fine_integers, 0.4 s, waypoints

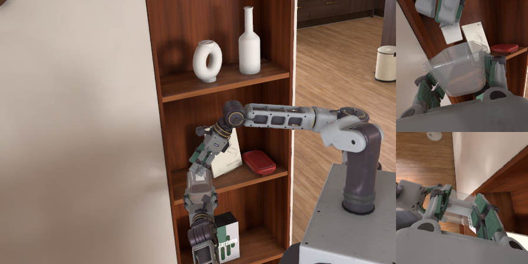R 601 -366 208, 53 26 -81, 44 -90 0, 53. L 584 -336 102, 45 -89 -1, -89 -45 1, 78. Camera -49 866 1024, 41 -80 -44, -90 -43 -7
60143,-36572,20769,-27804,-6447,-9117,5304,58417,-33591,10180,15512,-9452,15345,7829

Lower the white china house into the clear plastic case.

60165,-36635,19554,-27789,-6508,-9086,4726,58376,-33579,10240,15488,-9438,15377,6708
